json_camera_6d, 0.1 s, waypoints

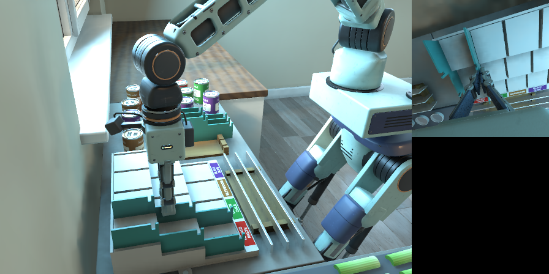R -73 128 665, 0 88 48, -23 -47 85, 3. Base. Camera 1299, 0 -88 -48
{"arm": {"position": [-0.073, 0.128, 0.665], "rotation": [-0.974, 0.107, -0.199, -0.226, -0.467, 0.855], "gripper": 0.003}, "base": [0.000, 0.000, 0.000]}

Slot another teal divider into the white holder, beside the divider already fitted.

{"arm": {"position": [-0.073, 0.129, 0.664], "rotation": [-0.974, 0.107, -0.201, -0.228, -0.469, 0.853], "gripper": 0.019}, "base": [0.000, 0.000, 0.000]}
